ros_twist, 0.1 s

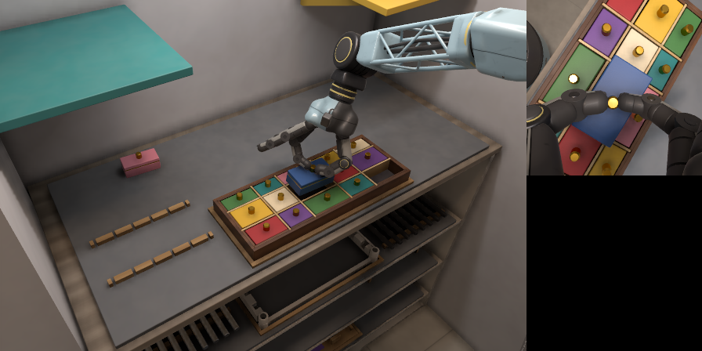R 715 -66 106, 3 49 -87, 97 19 14, 9, tips 0 -19 156, 30 123 158, 0 13 159, -30 126 156. Camera 316 611 793, 46 -58 -67, -78 -63 0

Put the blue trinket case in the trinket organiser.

twist: {linear: {x: -0.011, y: -0.006, z: -0.040}, angular: {x: 0.00, y: -0.10, z: 0.09}}
gripper: {position: 0.000}
thumb: {thumb_x: 0.000, thumb_y: 0.000, thumb_z: 0.000}
index: {index_x: 0.000, index_y: 0.000, index_z: 0.000}
middle: {middle_x: 0.000, middle_y: 0.000, middle_z: 0.000}
ring: {ring_x: 0.000, ring_y: 0.000, ring_z: 0.000}
